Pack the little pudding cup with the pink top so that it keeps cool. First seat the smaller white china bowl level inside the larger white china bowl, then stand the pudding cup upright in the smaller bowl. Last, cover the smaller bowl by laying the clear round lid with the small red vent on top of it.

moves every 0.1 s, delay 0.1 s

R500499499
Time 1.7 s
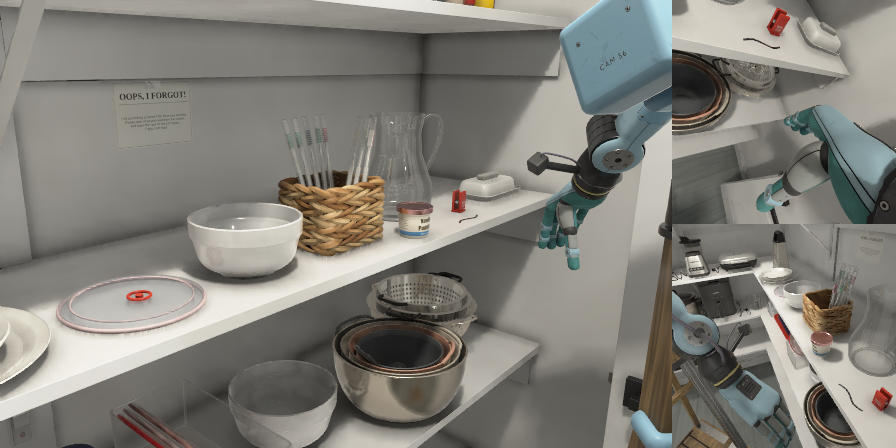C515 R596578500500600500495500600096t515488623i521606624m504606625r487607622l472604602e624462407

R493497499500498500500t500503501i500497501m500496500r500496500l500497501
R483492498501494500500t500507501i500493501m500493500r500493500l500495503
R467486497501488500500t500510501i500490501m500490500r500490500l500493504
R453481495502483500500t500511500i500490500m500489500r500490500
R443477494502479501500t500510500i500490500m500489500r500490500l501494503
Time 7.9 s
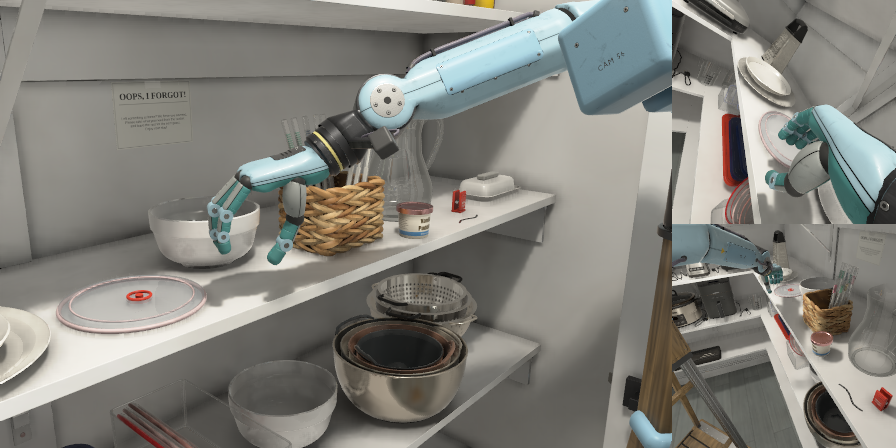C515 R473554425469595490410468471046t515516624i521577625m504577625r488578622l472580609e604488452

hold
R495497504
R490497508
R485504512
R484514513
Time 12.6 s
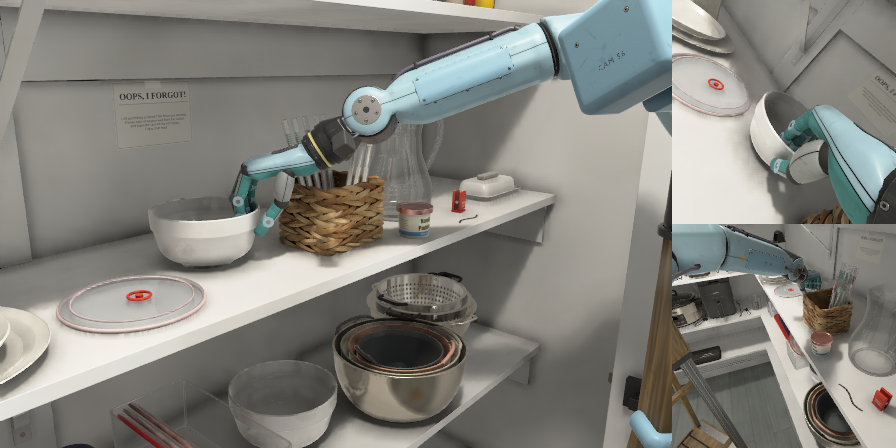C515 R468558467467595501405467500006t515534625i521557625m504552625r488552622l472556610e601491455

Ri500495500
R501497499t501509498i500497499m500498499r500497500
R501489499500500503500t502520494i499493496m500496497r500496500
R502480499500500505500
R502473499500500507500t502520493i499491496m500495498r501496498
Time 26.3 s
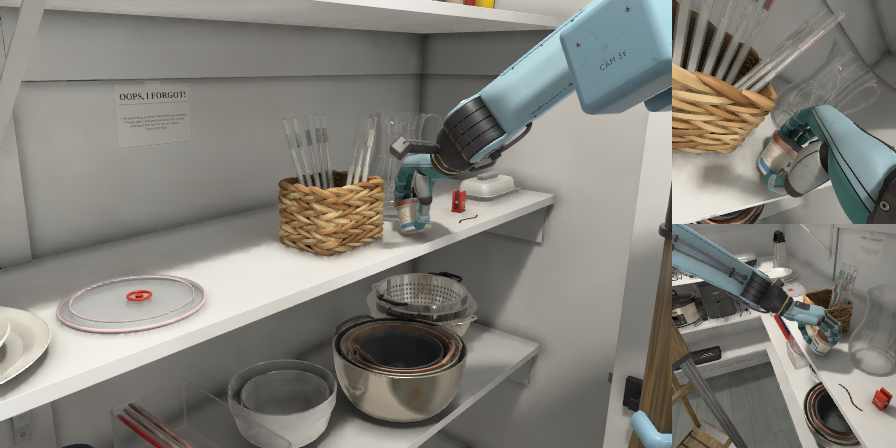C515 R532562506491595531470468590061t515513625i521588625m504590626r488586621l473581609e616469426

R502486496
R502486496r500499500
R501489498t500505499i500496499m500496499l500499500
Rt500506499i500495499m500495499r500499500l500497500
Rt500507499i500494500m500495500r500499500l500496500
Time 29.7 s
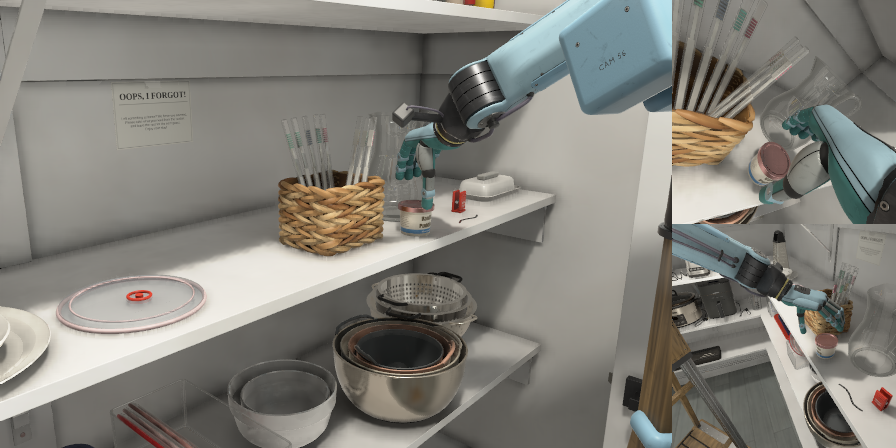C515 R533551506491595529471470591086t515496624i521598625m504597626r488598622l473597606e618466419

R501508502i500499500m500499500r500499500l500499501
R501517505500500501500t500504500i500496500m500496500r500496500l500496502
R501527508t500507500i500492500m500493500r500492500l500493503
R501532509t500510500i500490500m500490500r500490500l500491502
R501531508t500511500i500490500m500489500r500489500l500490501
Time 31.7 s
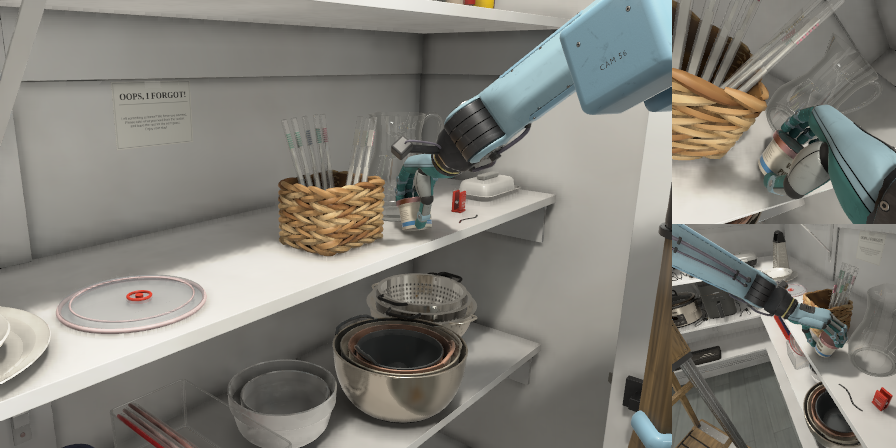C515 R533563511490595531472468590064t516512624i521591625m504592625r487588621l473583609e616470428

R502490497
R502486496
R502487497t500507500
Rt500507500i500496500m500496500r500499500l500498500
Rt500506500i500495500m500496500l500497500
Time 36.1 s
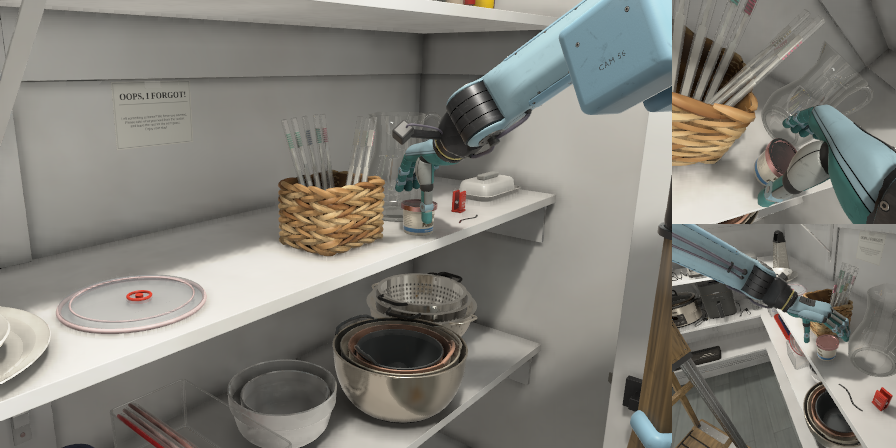C515 R534558510491595529472470591093t515493625i521600626m504601625r487602622l473601604e617468425

R506515506t500501500i500499500m500498501r500499500l499503499
R503516502m500499500r500499500l500501500
R501516500t500506501i500497501m500497500l500499501
R500511500t500513502i500493501m500497500l500497502
R500506500t500516501i499492501m500496500
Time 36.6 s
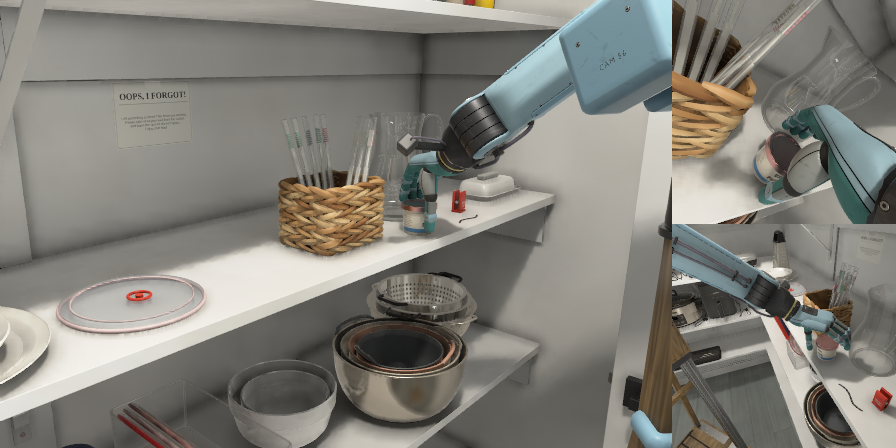C515 R536563513491595529472470591086t515496625i521597626m504597625r487598622l472601604e617470428

Rt500511500
Rt500490498i500506499m500504500
Rt500485498
hold
Rt500501499i500498499m500496499r500497500l500499500
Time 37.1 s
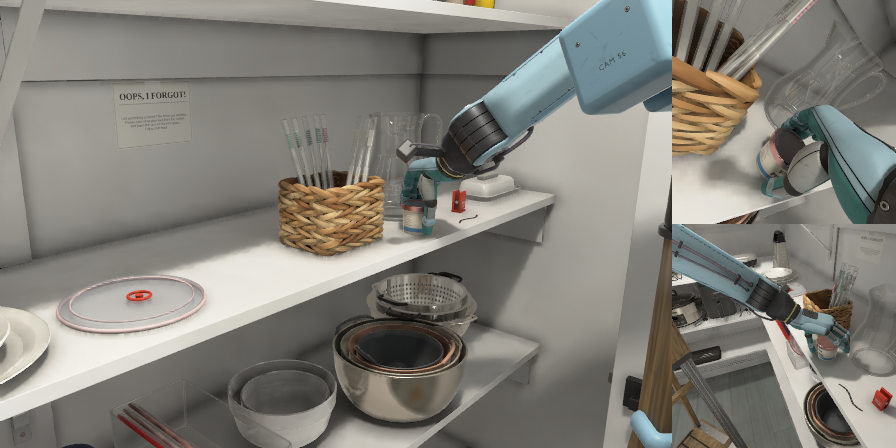C515 R536565513491595529472470591080t515501625i521596626m504595626r487598622l472598605e616470430

Rt500508500i500493500m500492500r500493500l500497502
Rt500512500i500491500m500489500r500490500l500494503
Rt500511500i500490500m500489500r500489500l500492503
Rt500511500i500489500m500489500r500489500l500490502
Rt500511500i500489500m500490500r500490500l500490501
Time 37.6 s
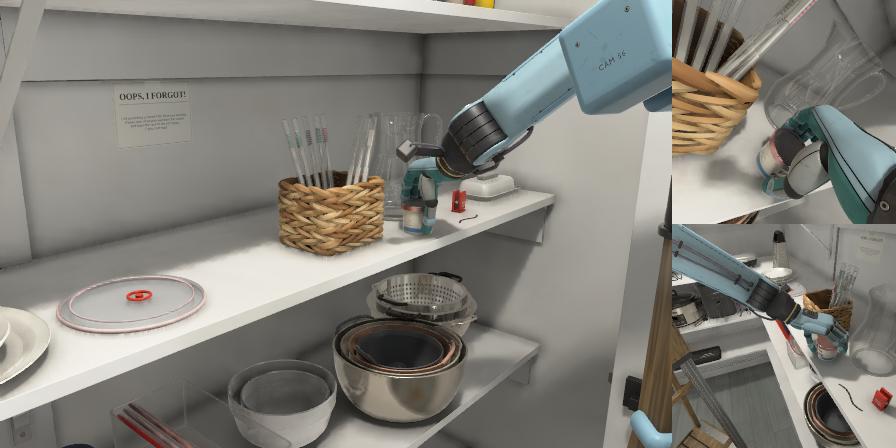C515 R536565513491595529472470591062t515508624i521587626m504584625r488587622l472592608e616470430

Rt500498500i500501500m500499500r500490500l500490500
Rt500505500i500499500r500496500l500494500
Rt501512499i500497500m500499499
Rt501517498i500492499m501497499
Rt501514498m501496499
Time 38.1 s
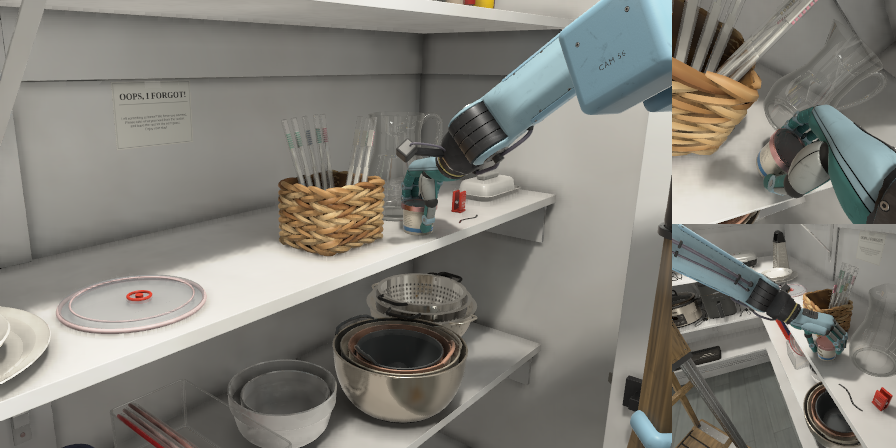C515 R536565513491595529472470591055t515512625i521584625m504580625r488576622l472579609e616470430

Rt500516498i499490499m500493499r500498500l500497500
Rm500492499r500497500
Rl500497500
Rt501516498i500492500
hold
hold
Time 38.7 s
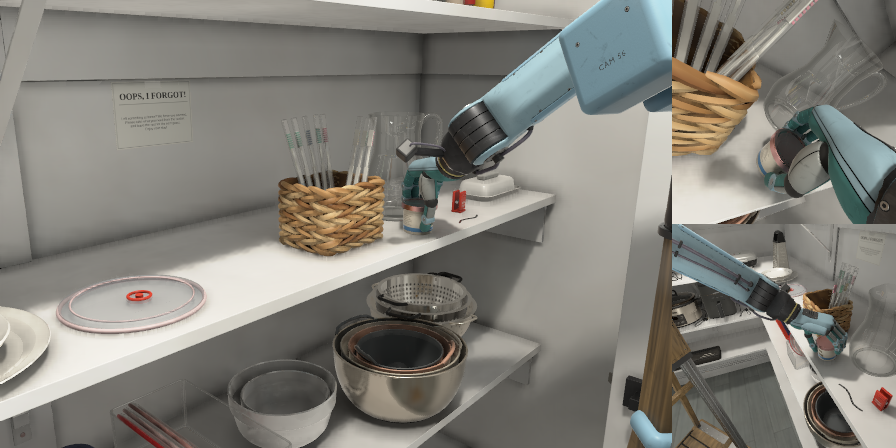C515 R536565513491595529472470591051t515513624i521580625m504578625r488574622l473576609e616470430

R501492497
R502485495500500499500
R502479494
R502478493
R501484495
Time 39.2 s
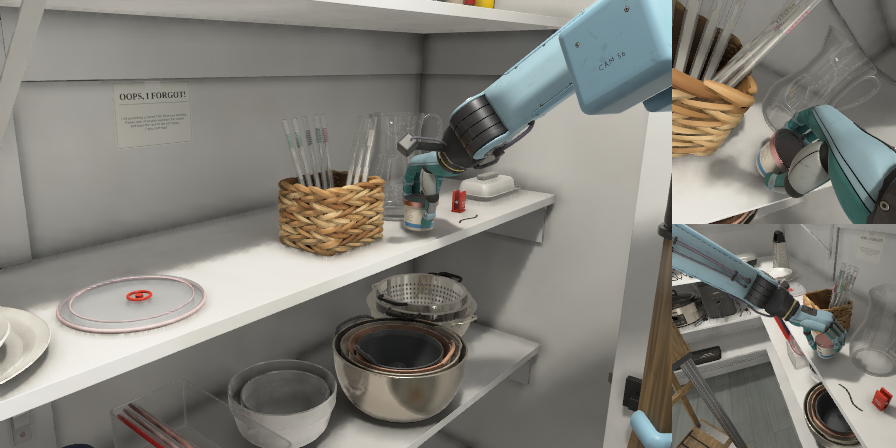C515 R536562512491595529472470591051t515513625i521580625m504578625r488574622l473576609e617469427

hold
hold
hold
hold
R504498488
R508498475501500501500
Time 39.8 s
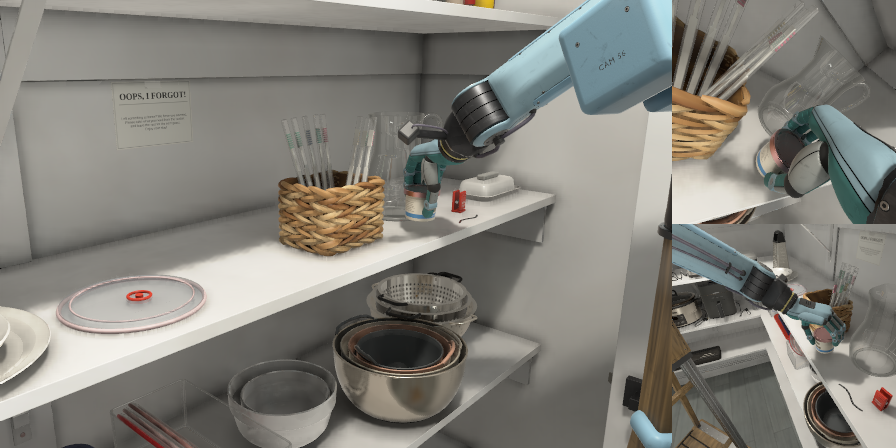C515 R536558511492595529472470591051t515513625i521580625m504578625r488574622l473576609e618468424

R514498457
R517499445501499501500
R518507438501498500500
R517518437500496500500
R512535445498492499500
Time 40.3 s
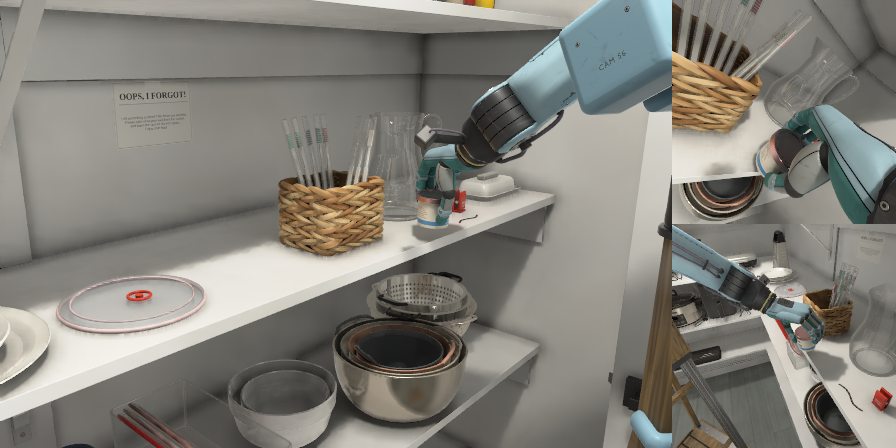C515 R541558496490595530471469590051t515513625i521580625m504578625r488574622l473576609e620463411

R506550455497489499500
R501561466495487498500
R496566473495486498500e493516555
R489567479496485498500
R482567485497485499500
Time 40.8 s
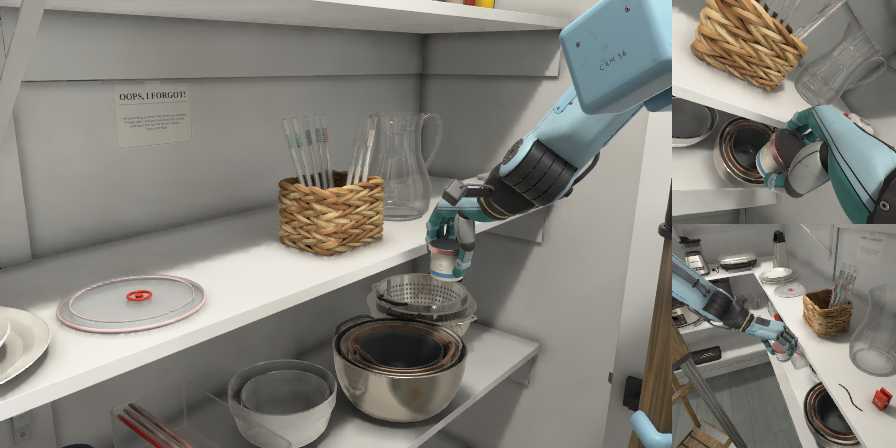C515 R543577479488596525458472587051t515513625i521579625m504578625r488574622l473576609e619464413

R472564493498485500500
R464559500500485500500
R455552507501486501500
R450546513503487502500e472556566
R445542518504488504500e472557558
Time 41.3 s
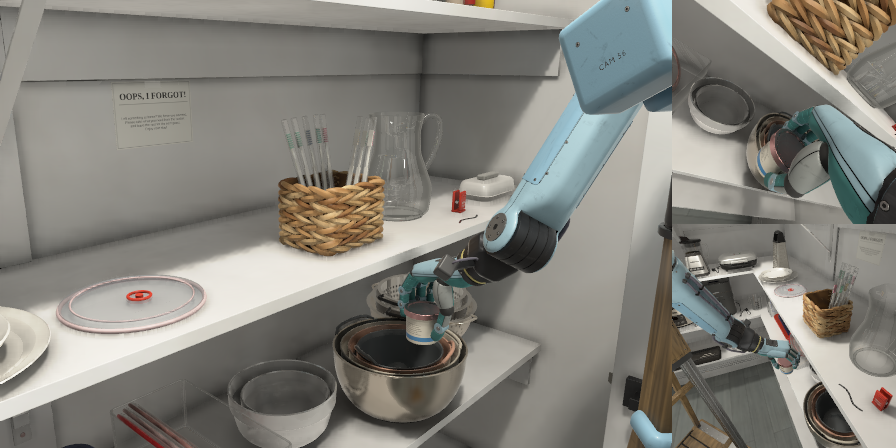C515 R532602476485597520442475577051t515513625i521579625m504578625r488574622l473576609e611479444

R444539521504489504500e472558551
R443538522504489504500
R443536522504489505500
R442534522505490506500
R441531523506491507500
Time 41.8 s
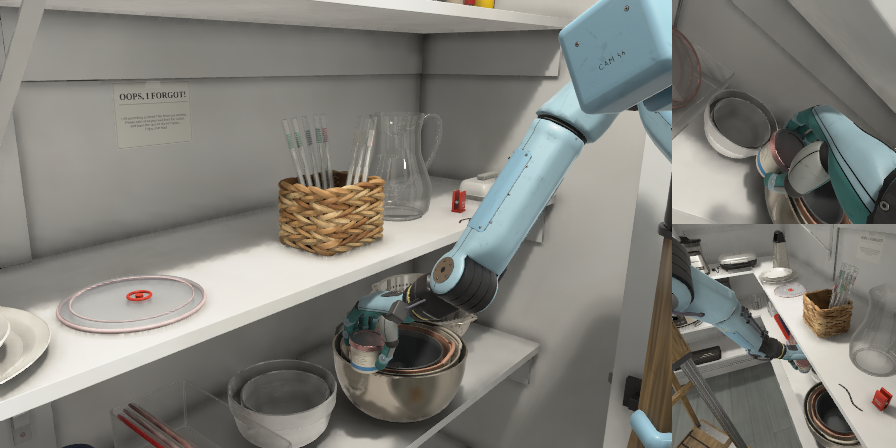C515 R510618484477595522431469566051t515513625i521579625m504578625r488574622l473576609e600502464

R441526523508492509500
R443521522509494511500
R453514518508496511500e482551517
R464508514507497509500
R478503509
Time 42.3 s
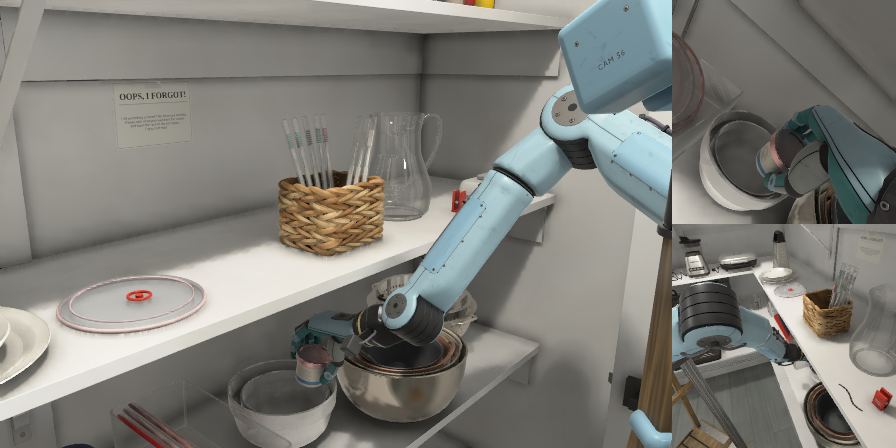C515 R487629493464589527429455555051t515513625i521579625m504578625r488574622l473576609e589523473

hold
hold
R500498500501500501500
R500498499
hold
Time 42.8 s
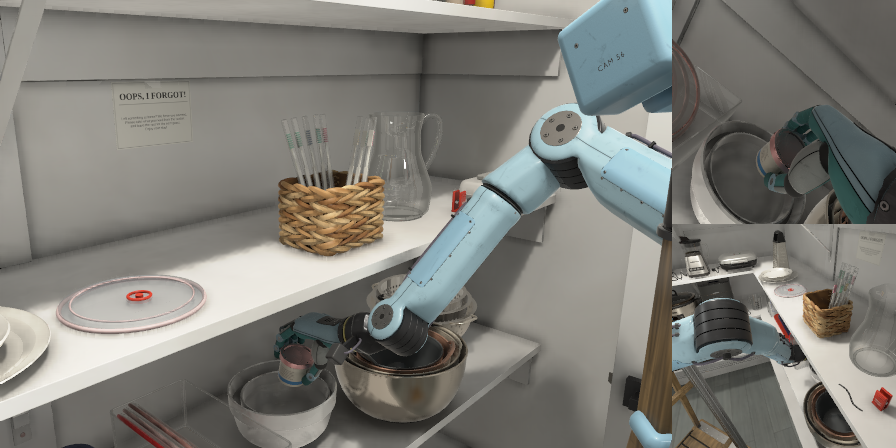C515 R481630495460586530431450552051t516513625i521579625m504578625r488574622l473576609e587529475

hold
R497508501499500499500
R494518503497500498500
R491529505496500496500
R490535506496500495500
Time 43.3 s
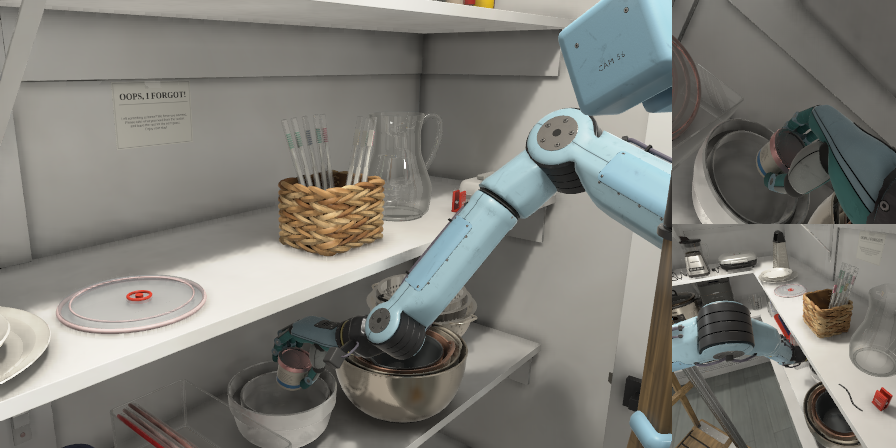C515 R480633496461587529430451552051t516513625i521579625m504578625r488574622l473576609e586531475

R491539505496500494500
R494540504496500494500
R496539502496500495500e488527501
R498536501497500496500e489527503
R499529501498500497500e493524502
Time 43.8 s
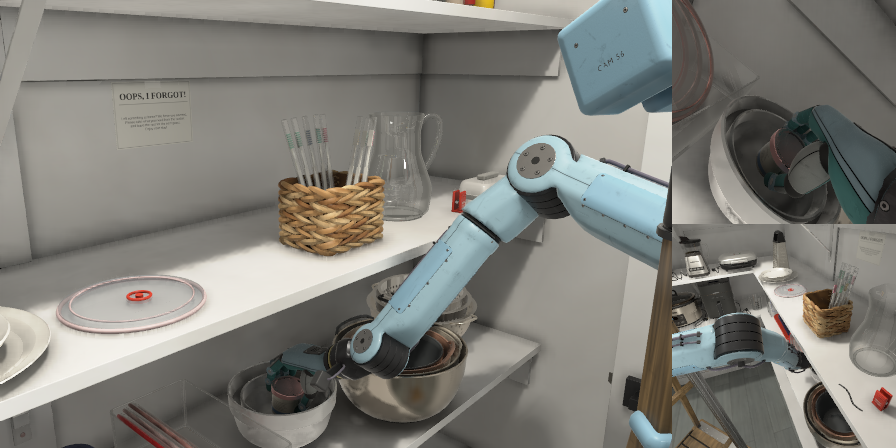C515 R477649498467591524427459555051t516513625i521579625m504578625r488574622l473576609e580541475

R500521500
R500511500499500499500
hold
hold
hold
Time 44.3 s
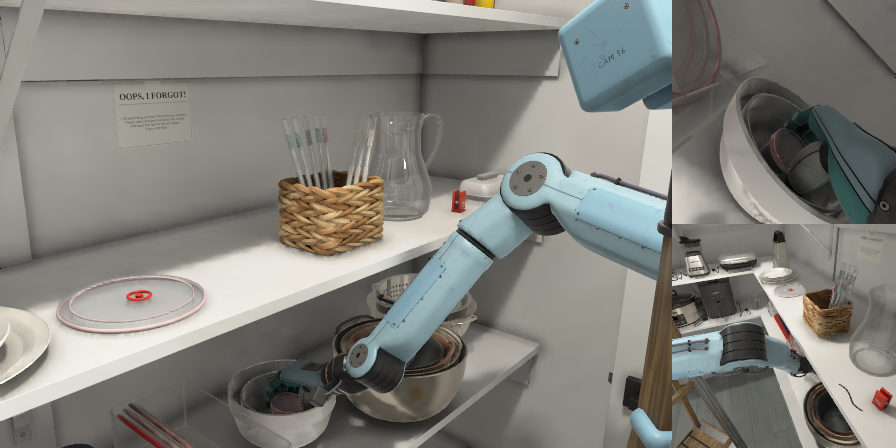C515 R477656498469593522426462556051t515513625i521579625m504578625r488574622l473576609e578548475

Rt500513498i500495500m500495499
R500498499501500500500t500504500i500498500m500498500
R500496499t500499500i500501500m500501500
R501492499r500501500l500501500
R501484499502500502500i500501500m500501500r500502500l500502500
R502474499503500503500t501500500i500501500m500501500
R503465498503500504500t500498500i500503500m500503500r500504500l500504500
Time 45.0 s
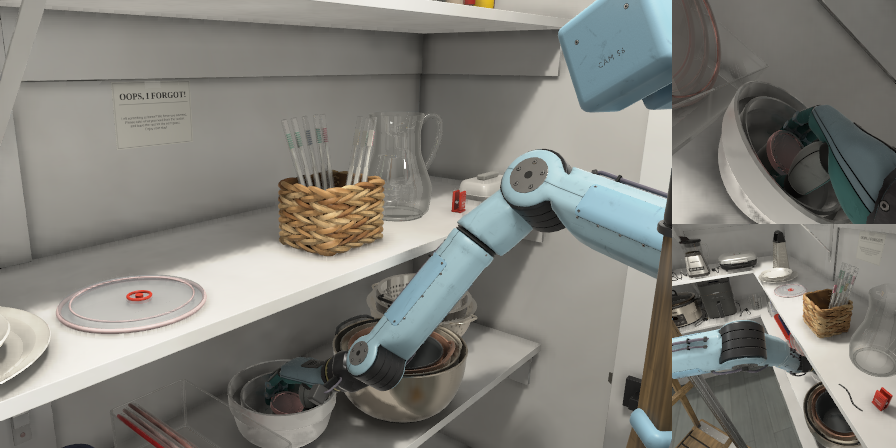C515 R477654498469592523426461555055t515511625i521581625m504579625r488575622l473577609e578546475

R505459496503500505500t500494500i500507500m500508500r500509500l500508500
R510453492503500505500t499491499i500509500m500511499r500515500l500514499
R515449487503500504500t499491499m500511499r500513500l500512499
R519446478503499503500t500496500m500505500e522456495
R522448469503497503500t500500501e523455493
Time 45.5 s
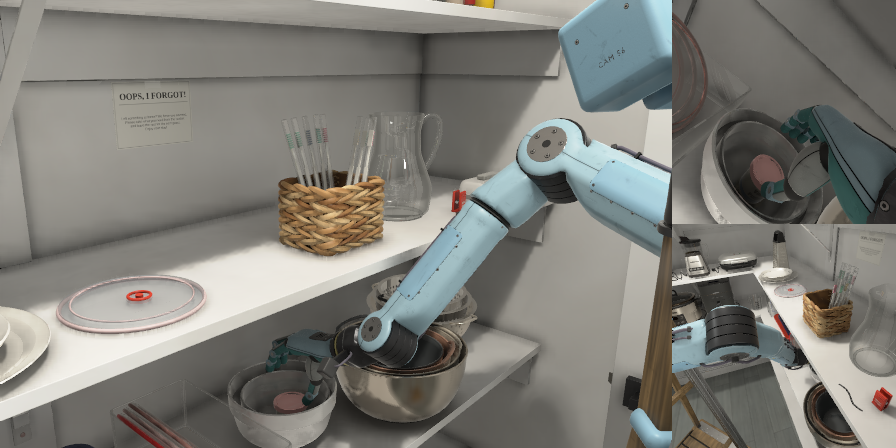C515 R480637496463589527429454553076t515501624i521591625m504592625r487591622l472593608e583535475

R523454456502494502500t500502500e522457491
R523460445501491501500t500502500m500499500e520458489
R522466437500489500500
R521469434499488499500
R521471432499488499500
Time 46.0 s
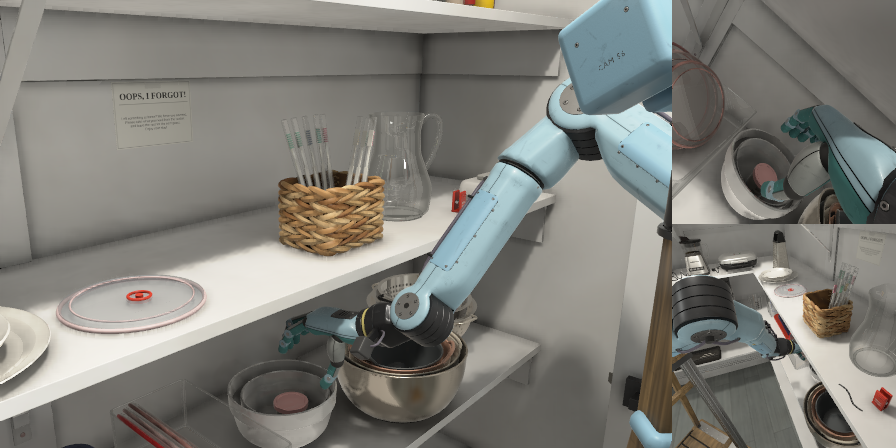C515 R488620477459588526425452545074t515502624i521591625m504592625r487592622l473592608e591518471

R521471431499487499500
R522471431499487500500e511467482
R521470432500487500500e511468481
R521469433500488500500e509469478
R518467433500488501500e508467475
